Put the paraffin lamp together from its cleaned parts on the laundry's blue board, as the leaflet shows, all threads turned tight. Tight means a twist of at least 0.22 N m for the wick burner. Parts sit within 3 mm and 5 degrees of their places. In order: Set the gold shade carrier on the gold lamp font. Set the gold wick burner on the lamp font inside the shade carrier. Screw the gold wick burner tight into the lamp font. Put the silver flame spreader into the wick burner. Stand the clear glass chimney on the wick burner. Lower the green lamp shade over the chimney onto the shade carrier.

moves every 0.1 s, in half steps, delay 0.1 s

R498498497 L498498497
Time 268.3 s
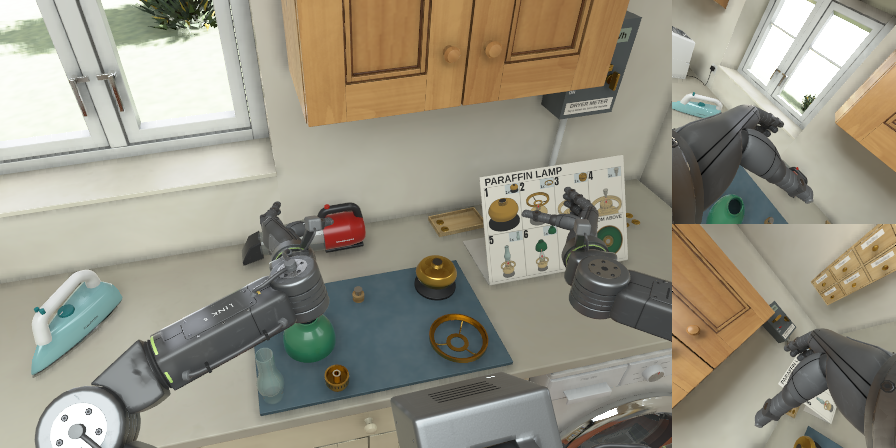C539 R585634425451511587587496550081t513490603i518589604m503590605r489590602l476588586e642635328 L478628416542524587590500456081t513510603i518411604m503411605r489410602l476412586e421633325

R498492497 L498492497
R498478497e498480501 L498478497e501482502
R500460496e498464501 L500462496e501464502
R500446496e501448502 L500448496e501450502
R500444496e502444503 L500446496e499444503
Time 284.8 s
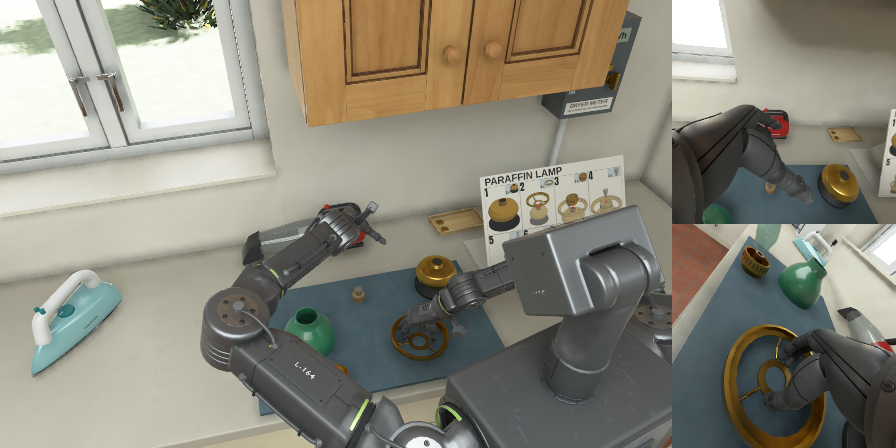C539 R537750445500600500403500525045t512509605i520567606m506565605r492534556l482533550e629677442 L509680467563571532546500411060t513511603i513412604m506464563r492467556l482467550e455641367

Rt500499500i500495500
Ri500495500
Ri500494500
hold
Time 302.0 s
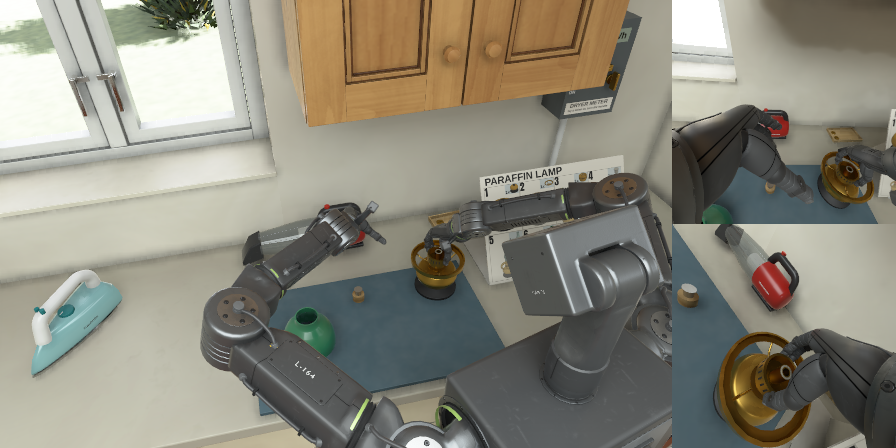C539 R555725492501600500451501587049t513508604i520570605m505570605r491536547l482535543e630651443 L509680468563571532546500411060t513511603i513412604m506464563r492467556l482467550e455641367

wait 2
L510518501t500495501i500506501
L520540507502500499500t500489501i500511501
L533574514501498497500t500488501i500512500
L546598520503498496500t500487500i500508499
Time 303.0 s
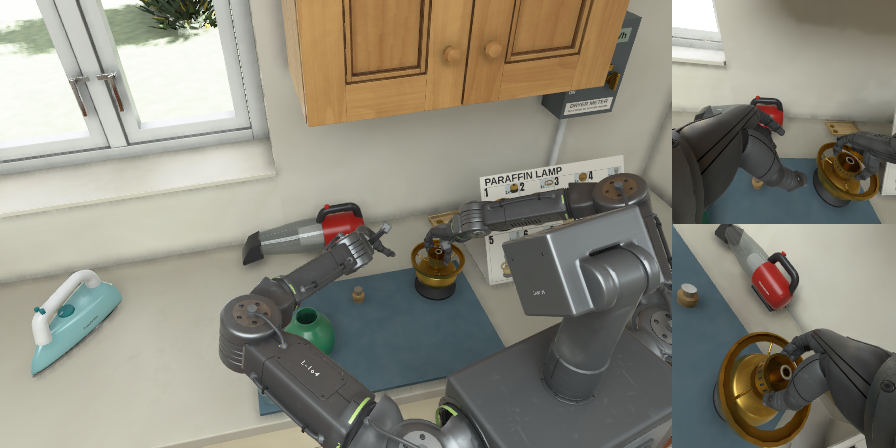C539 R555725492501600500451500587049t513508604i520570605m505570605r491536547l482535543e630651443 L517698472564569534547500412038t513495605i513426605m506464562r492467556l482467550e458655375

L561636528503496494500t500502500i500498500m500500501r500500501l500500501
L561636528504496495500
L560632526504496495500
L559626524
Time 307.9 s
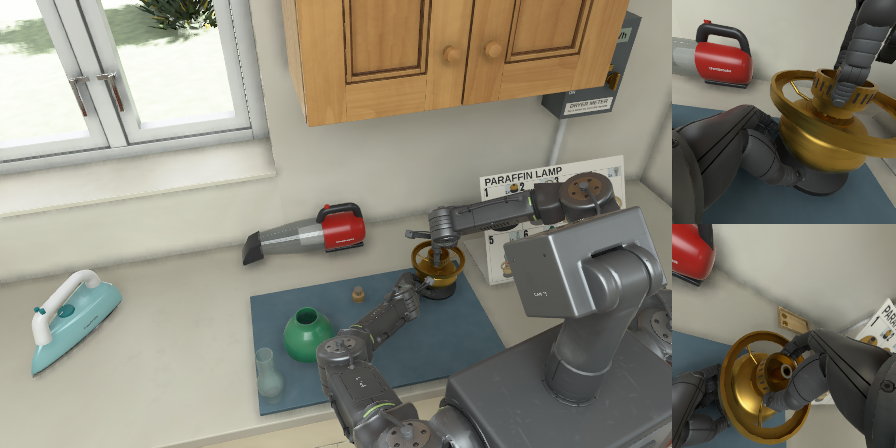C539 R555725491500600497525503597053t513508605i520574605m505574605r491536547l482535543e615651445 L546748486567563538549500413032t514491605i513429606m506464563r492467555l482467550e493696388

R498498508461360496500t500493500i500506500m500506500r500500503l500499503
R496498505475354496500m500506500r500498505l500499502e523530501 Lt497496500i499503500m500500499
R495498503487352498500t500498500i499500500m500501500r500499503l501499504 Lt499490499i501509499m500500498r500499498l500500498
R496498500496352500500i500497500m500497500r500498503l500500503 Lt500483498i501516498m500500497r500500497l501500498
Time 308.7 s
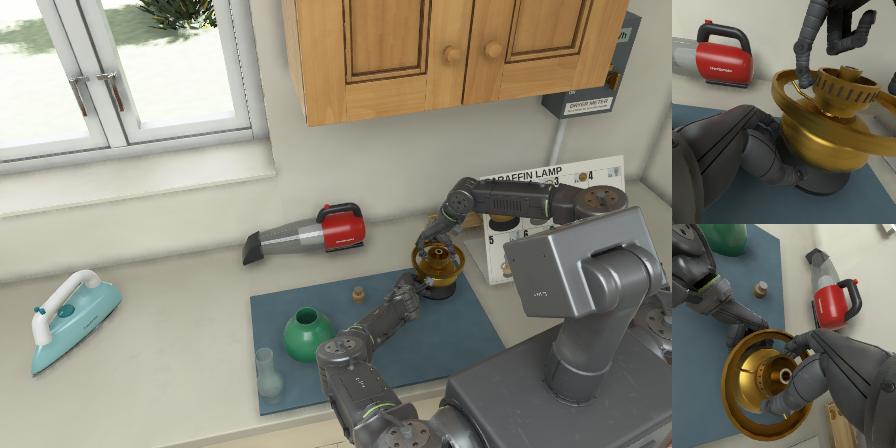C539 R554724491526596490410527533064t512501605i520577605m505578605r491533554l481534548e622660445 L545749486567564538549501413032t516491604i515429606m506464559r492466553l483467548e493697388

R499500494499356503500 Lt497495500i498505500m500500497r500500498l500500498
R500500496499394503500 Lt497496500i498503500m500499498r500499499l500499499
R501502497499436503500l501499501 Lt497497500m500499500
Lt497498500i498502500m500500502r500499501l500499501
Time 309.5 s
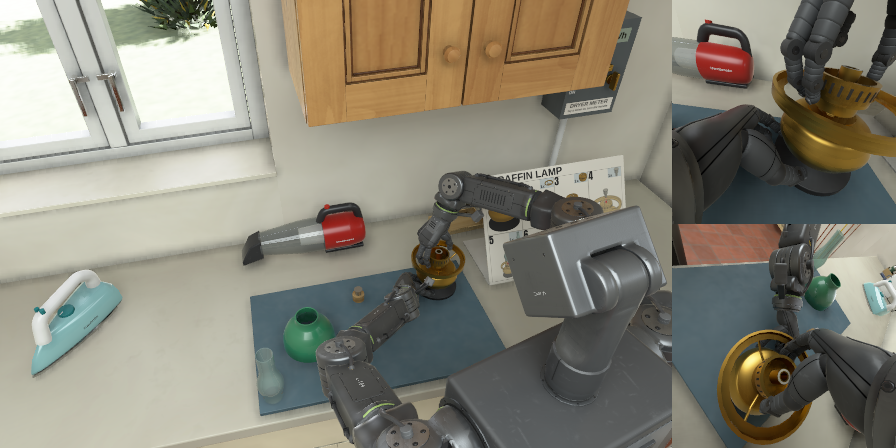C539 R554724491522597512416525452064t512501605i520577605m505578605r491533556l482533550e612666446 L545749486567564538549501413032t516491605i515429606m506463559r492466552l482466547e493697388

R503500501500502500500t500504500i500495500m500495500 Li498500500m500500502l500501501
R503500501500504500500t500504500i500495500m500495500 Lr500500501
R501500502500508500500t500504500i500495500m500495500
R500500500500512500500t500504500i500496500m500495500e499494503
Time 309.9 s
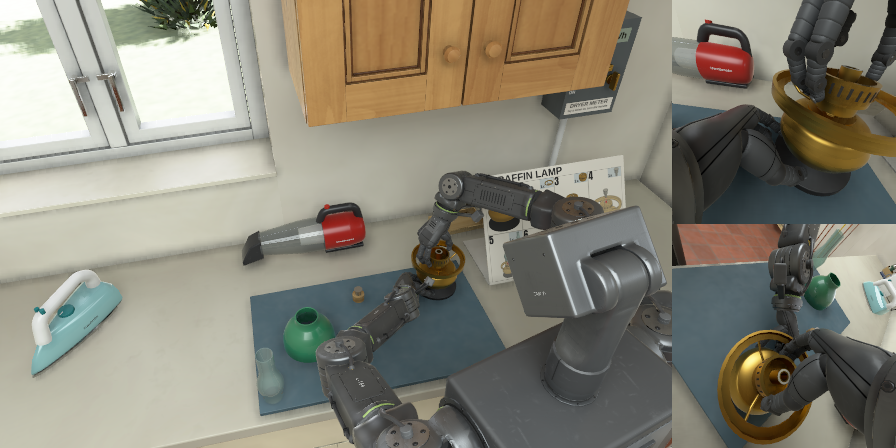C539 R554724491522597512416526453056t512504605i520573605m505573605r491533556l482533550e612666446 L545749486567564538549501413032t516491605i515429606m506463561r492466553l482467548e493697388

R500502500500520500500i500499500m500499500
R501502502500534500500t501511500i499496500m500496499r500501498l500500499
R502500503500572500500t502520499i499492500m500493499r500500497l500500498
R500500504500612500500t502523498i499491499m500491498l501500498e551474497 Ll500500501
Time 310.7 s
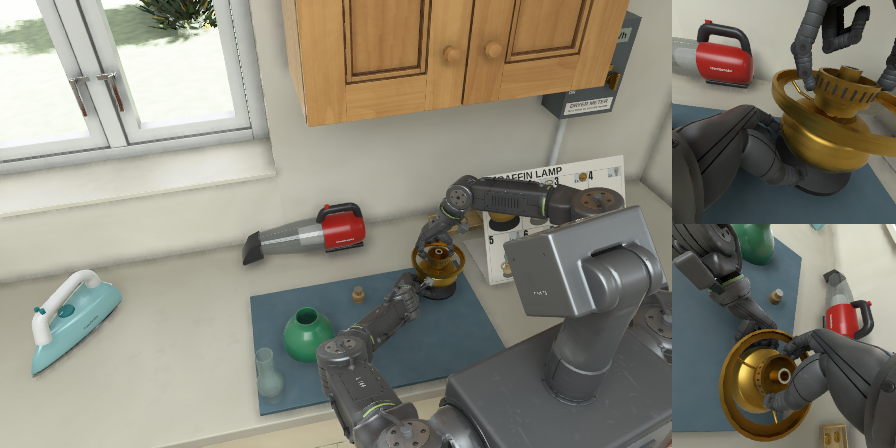C539 R554724492526596491409527531051t511507605i520570605m505571605r492534552l483533547e621660445 L545749486567564538549501413032t516491604i515429606m506463561r492466554l482467549e493697388

R506502503501666502500 Le507500505
R506502503501666502500t505521498r500500498l500500498
R507502501501666502500
R508502498502666499500
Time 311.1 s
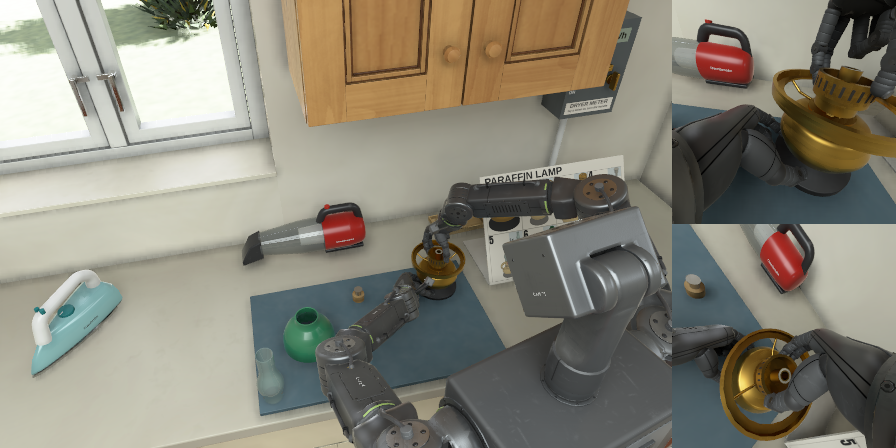C539 R554724492509596475466527590051t511507604i521570605m505572605r492533550l482533545e621652445 L545749486567564538549501413033t516492604i515430606m506463561r492466554l482467549e492697388

R507502496502666499500i498488499r500501498l500501499e433492503
R507502496501658497500e428498501
R504502495501616497500
R503502496501570497500
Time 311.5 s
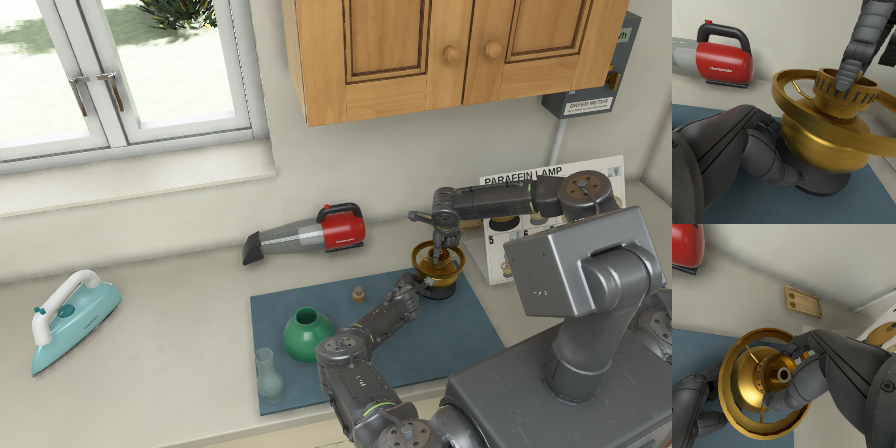C539 R555724492487596477546526585051t513508605i521571605m505572605r492534548l482534544e613650445 L545749486567564538549501413033t516492604i515430606m506463561r492466554l482467549e493696388

hold
hold
hold
hold
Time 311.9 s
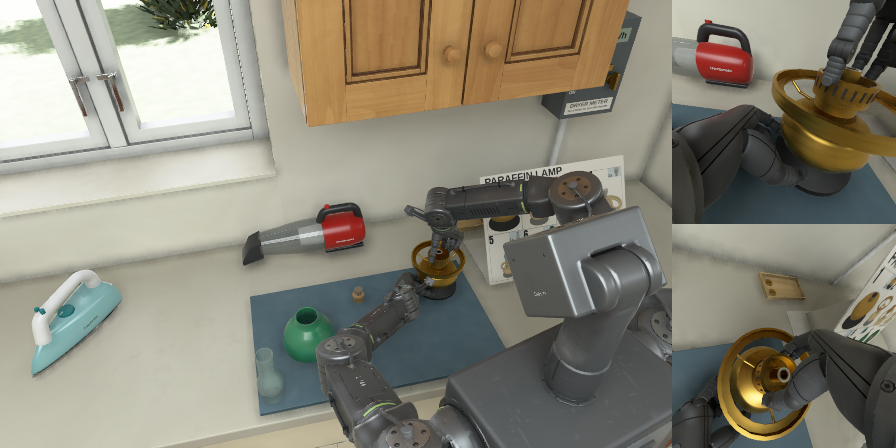C539 R555724492483597481563525574051t514508605i521571605m505571605r492534548l482535543e609650445 L545749486567564538549501413033t516491604i515429606m506463561r492466554l482467549e493696388

R499502498497496499500t501515498i498490499m500491498r500501499
R500502500497484499500t500505500i499497500m500497500r500501500
R498502501497448499500t500499500i500501500m500501500r500499500
R497502499498408501500t500499500m500501500r500499500
R496500500498376501500t500498500i500502500m500502500e552500499
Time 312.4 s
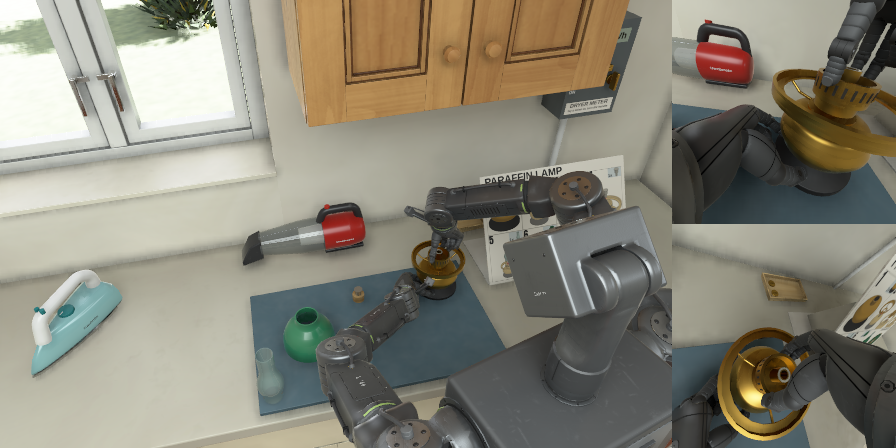C539 R555725492485597479557526578053t514506605i520572605m505572605r492535548l482535543e610650445 L545749486567564538549501413033t516491604i515429606m506463561r492466554l482467549e493696388

R496500500500360500500t500498500i500502500m500502500
R496500500500354500500t499495500i500504500m500504500r500500501l500500501
R495500498501352502500i500504500m501504500r500500503l500499503
R497500499501352502500i500502500r500500506e536526498
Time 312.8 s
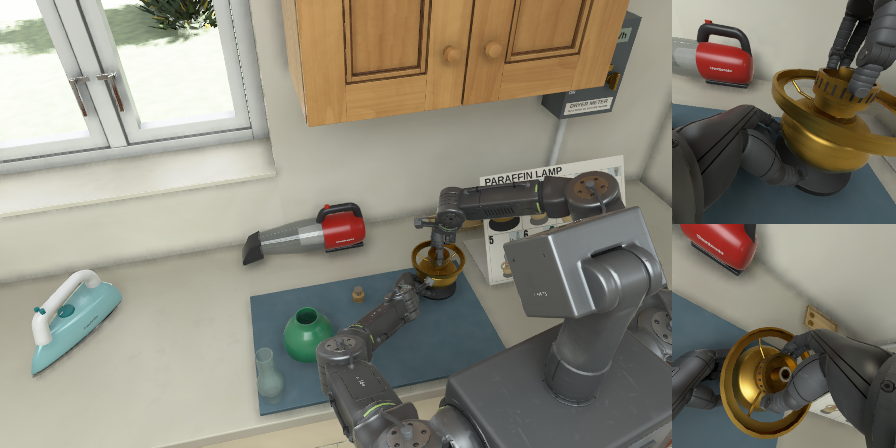C539 R555725491502596473495527596059t514504605i520575605m505576605r492534548l482535544e618651445 L545749486567564538549501413032t516491604i515429606m506463561r492466554l482467549e493696388

R497500499501354502500m500501500l501498503 Li498501500
R499500498501354502500m500499500l501499503 Lt497498500l501500499
R498500497501352502500m500499500r500500502
R499500498501352502500r500500502
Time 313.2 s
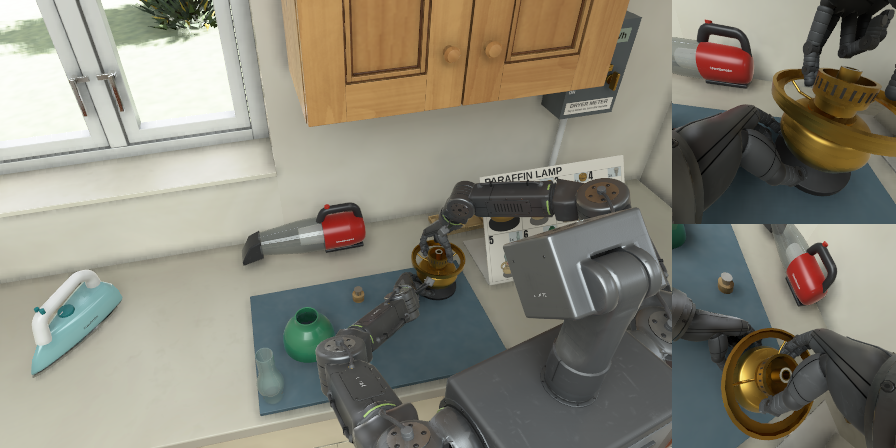C539 R554725491520596482429527565064t513501605i520578605m505578605r492534553l482533547e623655445 L545749486567564538549501413032t516491604i515429606m506463561r492466554l482467549e492696388

R501500497501352502500l500500501e458542507 Lm500500499
R500500496499350503500l500500501
R501500493499358503500l500500501
R500500496499394503500
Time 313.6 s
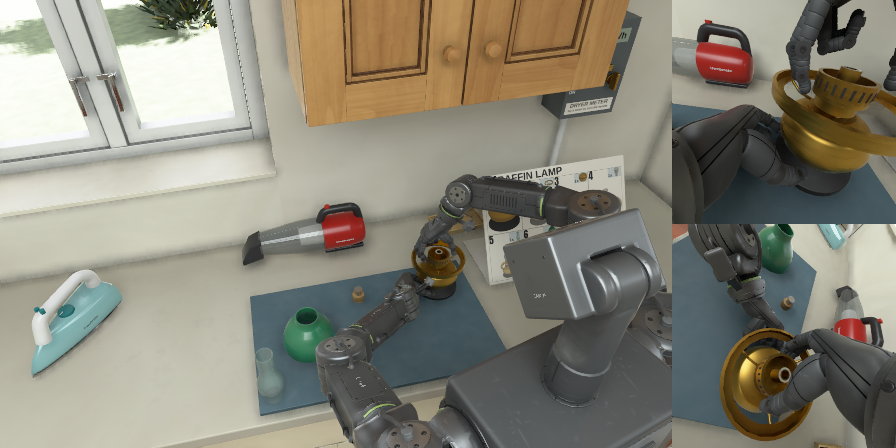C539 R555725491527596501404527495064t513501605i520578605m505578605r492534555l482533549e619662446 L545749486567564538549501413032t516491604i515429606m506463560r492466554l483467549e492697388

hold
R501502497500472500500 Lt497499500
R502500499 Lm500500501
hold
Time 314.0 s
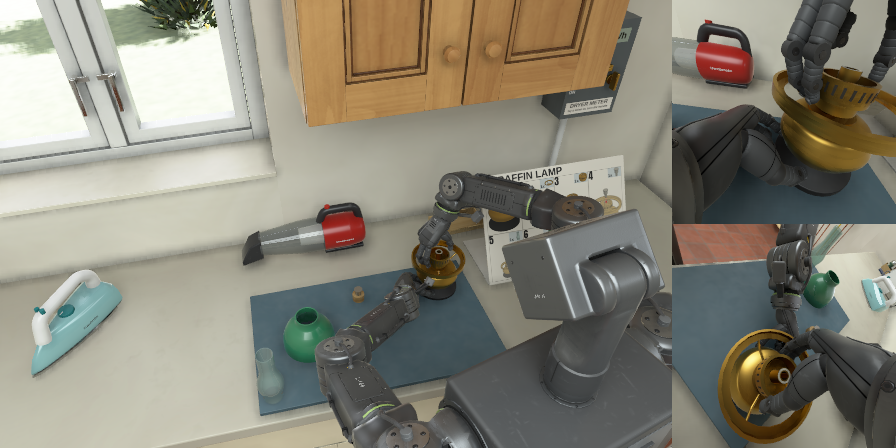C539 R554725491523597512415526453064t513501605i520578605m505578605r492534555l482533550e612665446 L545749486567564538549501413033t516492604i515430606m506463560r492466554l483467549e492697388

hold
R501500502500502500500t500502500i500497500m500497500 Li498500500
R501500502500504500500t500508500i500494500m500495500
R500500500500508500500t500504500m500495500
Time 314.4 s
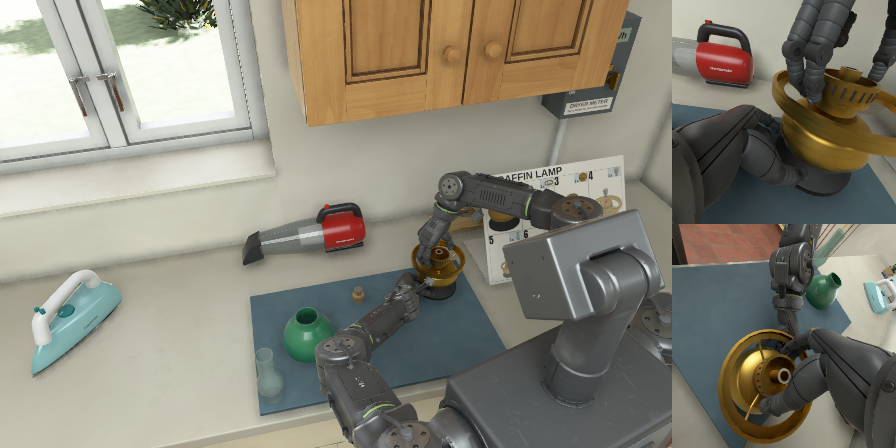C539 R555725491523597513416526452062t513502605i520576605m505576605r492534555l482533550e612665446 L545749486567564538549501413033t516492604i515430606m506463561r492466554l483467549e492697388

R500500500500512500500t500504500i500494500m500495500
R500500500500520500500t500499500i500499500m500498500 Ll500500501
R501500502500534500500t500508500i499496500m500497499r500500499e517490497
R502500503500566500500t501517499i499493500m500494499r500500497l500500498
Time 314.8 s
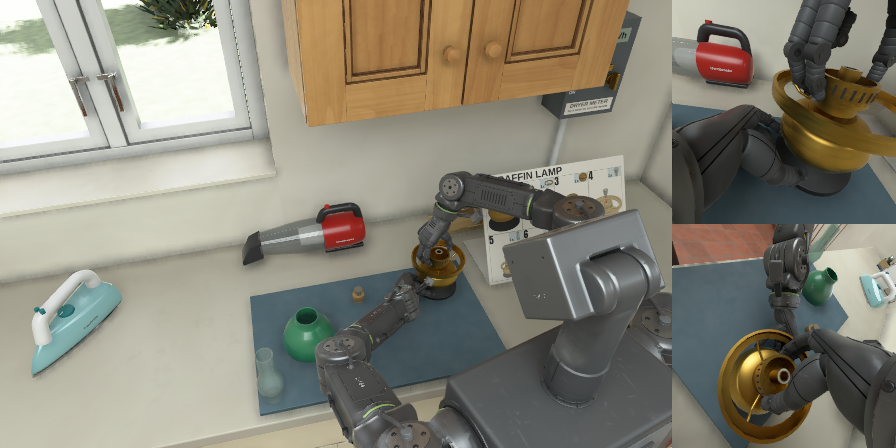C539 R554725491524597511413526458055t513504605i520571605m505572605r492534555l482533550e613665446 L545749486567564538549501413033t516492604i515430606m506463561r492466554l482467549e492697388

R502502503500598500500t501523498i499490500m500491499
R502502503500622500500t502521498l501500498e551472497
R500502504501634502500t502522497i499488499m500489498r500500498l501501498
R503504505501640502500r500500498e532458496 Li498501500
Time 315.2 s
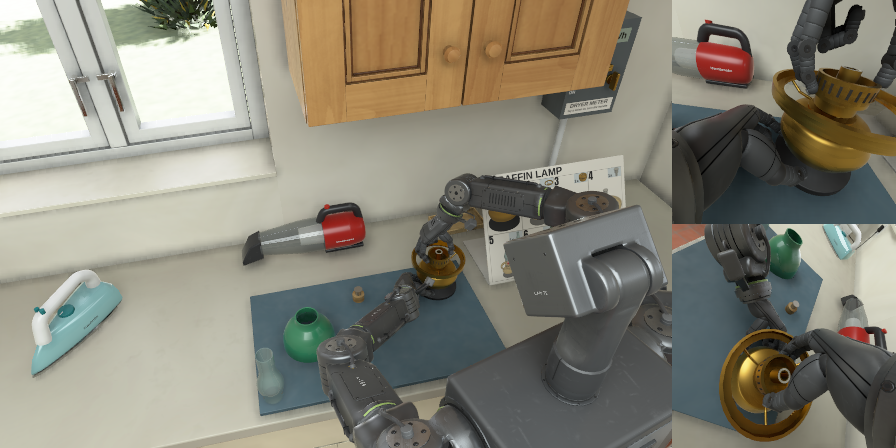C539 R555724491527596499404527505051t512508605i521571606m505572605r492534553l483533548e619662446 L545749486567564538549501413032t516491604i515429606m506463561r492466554l482467549e493696388

R503504505501642502500m499488498r500500498l500500498 Lt497498500i498502500l500500499
R505504504501642502500t503521497i498488499r500500498l500500498e501454497 Lm500500499
R506504503501642502500 Lr500500499
R506502503501642502500t504521497r500500498l500500498e470460500
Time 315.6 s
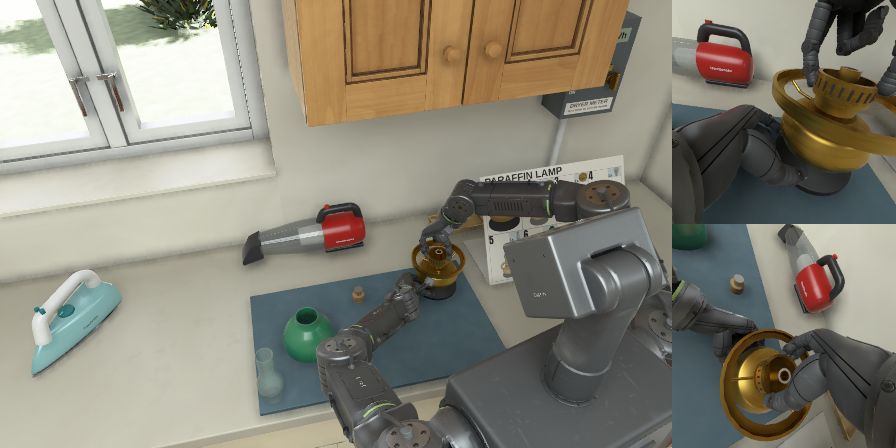C539 R554724492518596481433526569051t512507605i520570605m505571605r492534550l483533545e623656445 L545749486567564538549501413032t516491604i515430606m506463560r492466554l482467549e493696388

R507504501500644500500
R507504501500644500500
R508504498500644500500r499501499l500501499e442486502 Lt496498500i497501500
R508504498501644497500 Lt496499500
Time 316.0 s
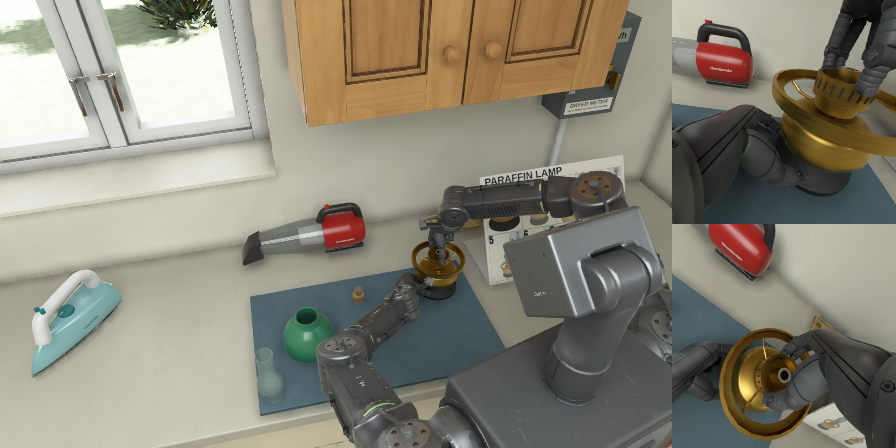C539 R555724492499596474499526596051t513508605i520571605m504571605r492534549l482533544e619650445 L545749486567564538549501413033t516492604i515430606m506463560r492466553l482467548e493696388

R507504496501636497500 Lm500500501r500500501
R504504495499602498500 Lt497498500
R503504496499560498500t501521497m501489498r500501499l500501500 Lt497497500i498502499
Lm500500499r499500499
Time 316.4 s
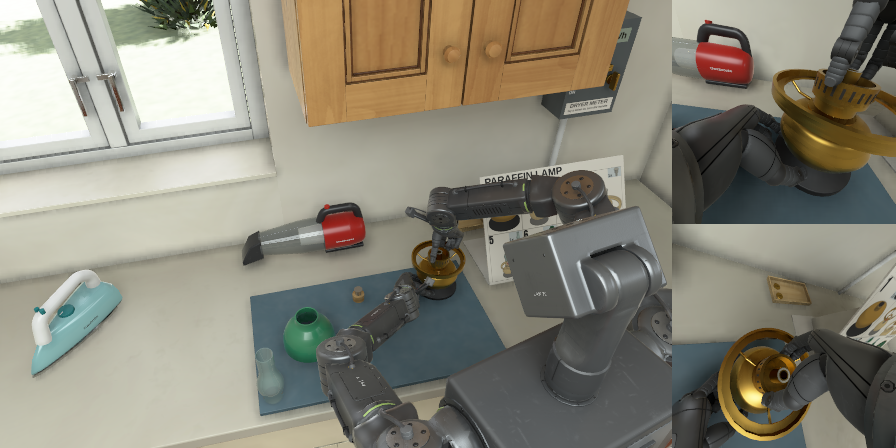C539 R555724492483597480559526577050t514508605i520571605m504571605r491535548l482534543e611650445 L545749486567564538549501413033t516492604i515430606m506463561r492466554l482467548e493696388

Ll500499499
Lt497498500i498502500
hold
R500500500500500500500 Lt497499500
Ll500500501
Lm500500501r500500501
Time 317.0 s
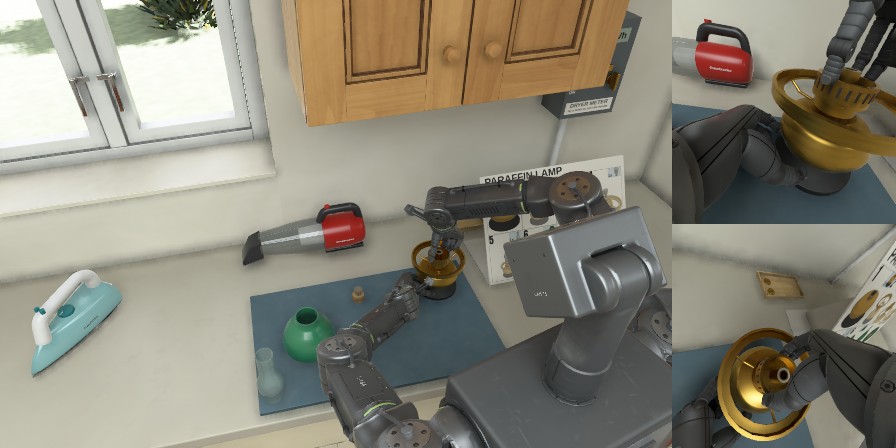C539 R555724492482597482564526573050t513508605i520570605m505571605r491535547l482535543e609650445 L545749486567564538549500413033t516491604i515429605m506463560r491466553l482466548e493696388

Rt500521497r500501500
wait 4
Rt501520498
R502502499500496500500t500510500i499494500m500495500 Li498501500
R501504497499486498500t500499500i500501500m500500501
R499504498499448498500m500501500
R497504499497408499500t500499500i500502500m500502500
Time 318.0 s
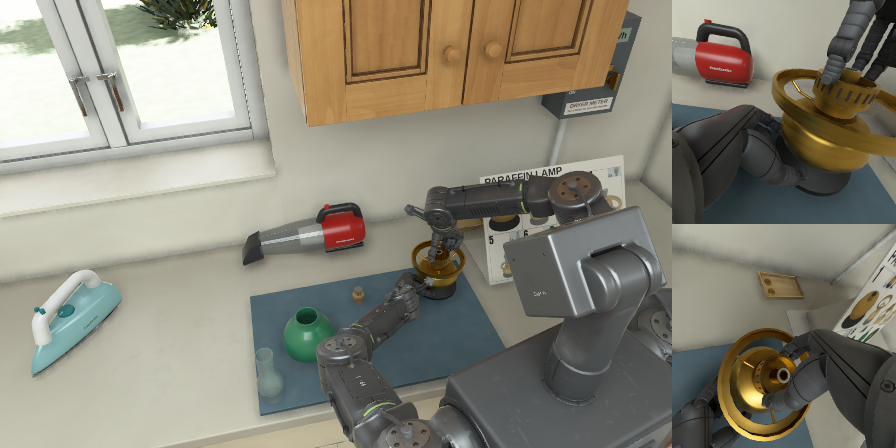C539 R555724492483597481563526574052t513506605i520571606m505572605r492536547l482535543e609650445 L545749486567564538549501413033t516492604i515429605m506463560r491466554l482466549e493696388

R497502502498376501500t499498500i500501500e548502501
R496502500498360501500t499497500i500502500m500503500 Ll501501500
R496500500501354502500t499495500i500505500m500505500r500500502l500500502
R495498498501352502500m500505500r500498505l500498504e545516498 Lm500500501
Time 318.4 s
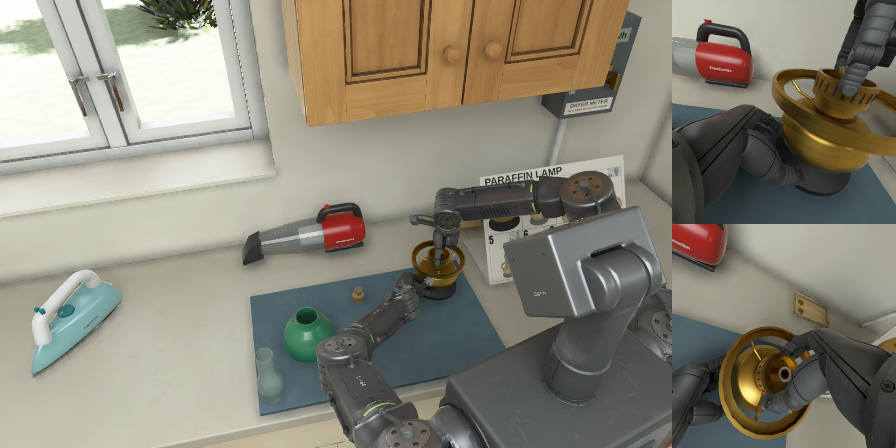C539 R555725492496596474516527595058t513504605i520574605m505575605r492536547l482535543e616650445 L545749486567564538549501413033t516492604i515429605m506463560r491466554l482467549e493696388

R497500499501352502500t500498500i500502500m500502500r500499503l500499503 Lr500500501
R497500499501354502500r500498505l501498504 Lt496499500
R497500499501354502500r500499504l501499503
R496500497501352502500
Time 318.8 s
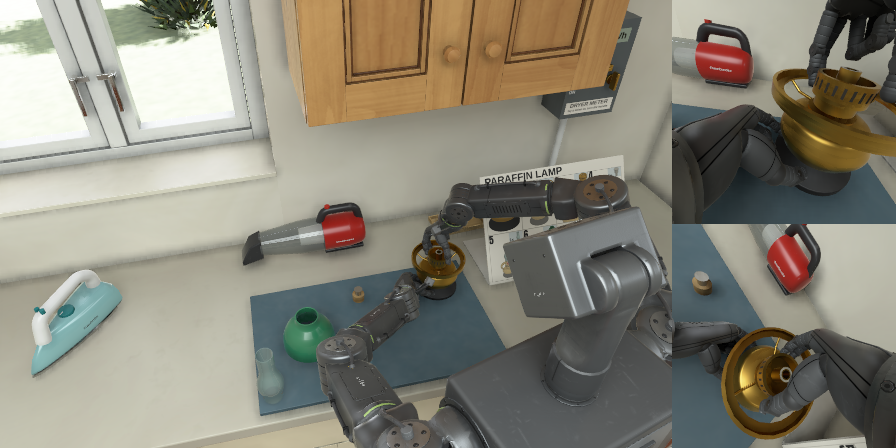C539 R555725491516596478444527578065t513501605i520578605m505578605r492535552l482534547e622653445 L545749486567564538549501413033t516491604i515429605m506463561r491466554l482467549e493696388

R498500497501352502500e478544505
R500500496501350502500r500500501l500500501
R502500495499350503500
R502500495499358503500
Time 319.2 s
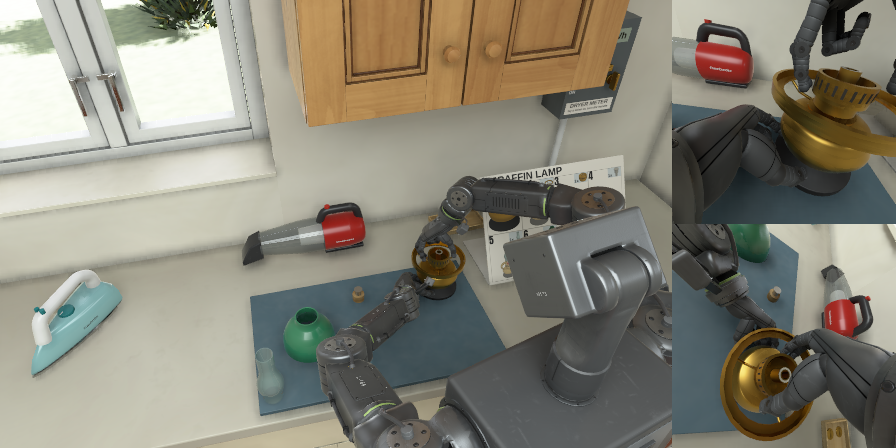C539 R555725492527596495405527516065t513501605i520578605m505578605r492534555l482533549e621660445 L545749486567564538549501413033t516492604i515429605m506463561r491466555l482467549e493696388

R500500496499394503500
hold
hold
R502500499
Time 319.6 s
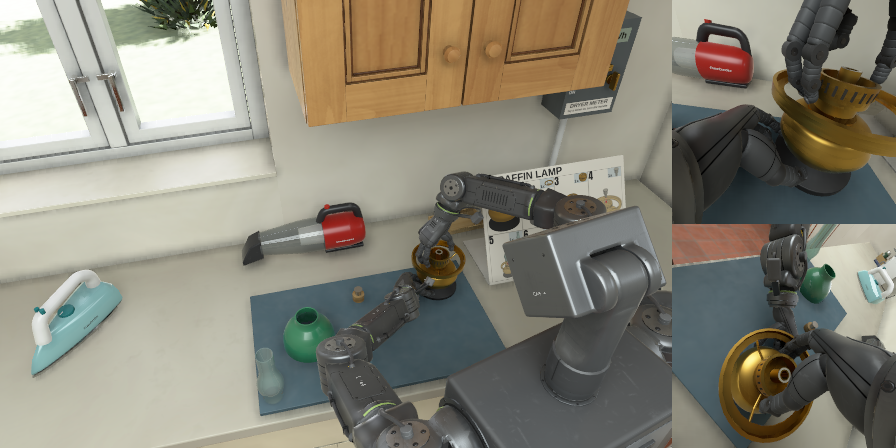C539 R555725491523597511413526457065t513501605i520578605m505578605r492534555l482533550e613665446 L545749486567564538549501413033t516492604i515429605m506463561r491466555l482467549e493696388

hold
hold
Rt500502500i500498500m500497500
R502500499500504500500t500504500i500496500m500495500
R500500500500508500500i500496500
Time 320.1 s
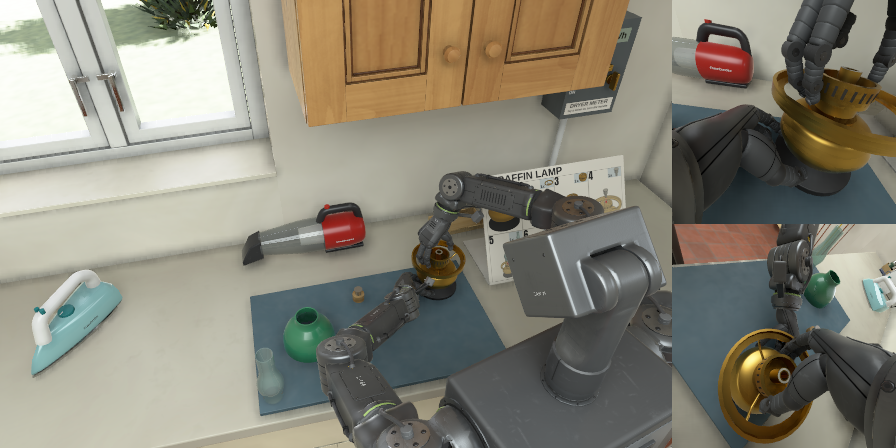C539 R555725491523597512415526454063t513502605i520577605m505577605r492534555l482533550e612665446 L545749486567564538549501413033t516492604i515429605m506463561r491466555l482467549e493696388

R500500500500512500500t500504500i500495500m500495500
R501500502500520500500t500504500i500495500m500495500
R501500502500532500500t500501500i500495500e515490498
R502500503500566500500t500505500i499499500m500498499
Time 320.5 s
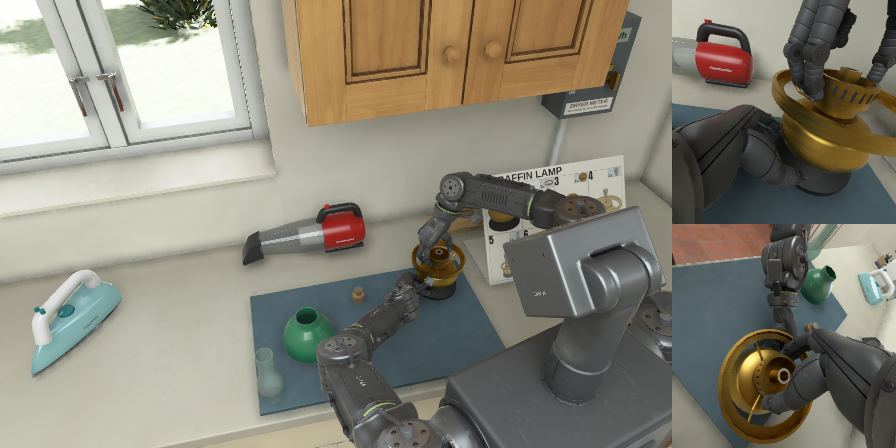C539 R554725491524597511412526460054t513505605i520572605m505572606r492534555l482533550e613665446 L545749486567564538549501413033t516492604i515429605m506463561r491466555l482467549e493696388

R500500504500600500500t501513500i499495500m500494499r500500498l500501498
R503502505500626500500t502521498i499491499m500491498l501500498e549470498
R503502505501638502500t502521497i499489499m500490498r500500497
R503502505501642502500t502521497i499488499m500488498l501500498
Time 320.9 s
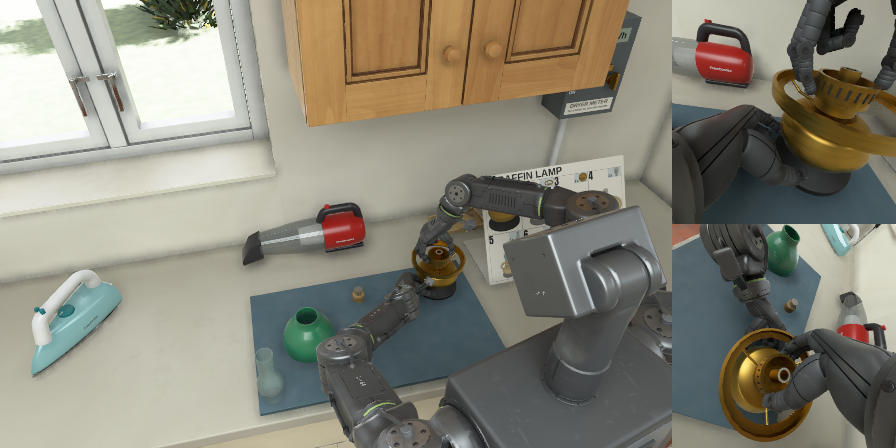C539 R555725492527596498404527508052t513507605i521572605m505572605r492534554l482533548e619662446 L545749486567564538549501413033t516492604i515429605m506463561r491466555l482467549e493696388

R502502503501644502500r500500498e513450495
R504502503501644502500r500500498l500500498
R505502502501644502500i498488499r500500498l500500498
R505502502501644502500
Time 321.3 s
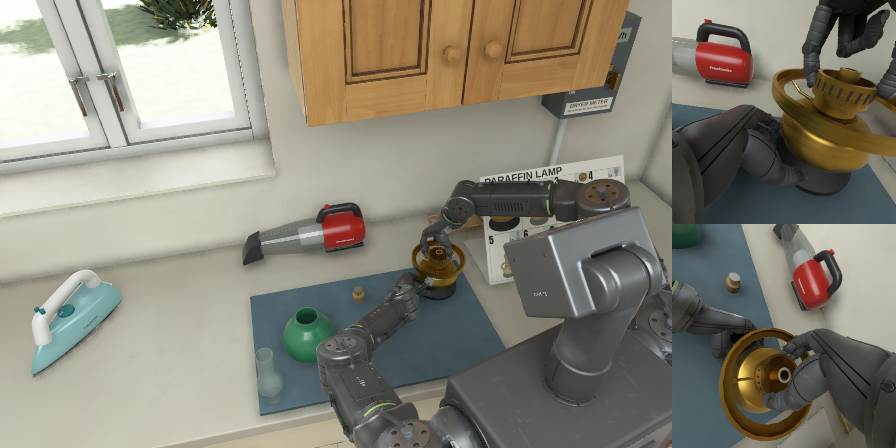C539 R555725492518596480436526572051t512508604i521571605m505571605r492534551l482533546e623655445 L545749486567564538549501413033t516492604i515429605m506463561r491466555l482467549e493696388

R505502502500646500500r500500498l500500498e457472501
R507502501500646500500
R506500499500646500500
R506502499501646497500r500501498l500501499e434496500
